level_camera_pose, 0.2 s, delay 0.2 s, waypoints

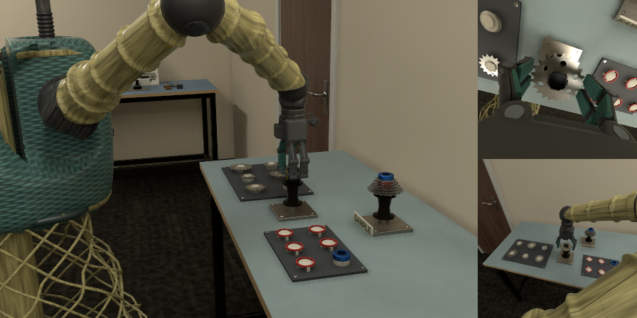R 136 435 1365, 0 100 1, 22 1 -98, 87. Base. Camera 564, -1 28 96, 100 3 0
R534609591500600501522501402087 B500500500

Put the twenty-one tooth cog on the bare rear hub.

R534612591500600501521501402077
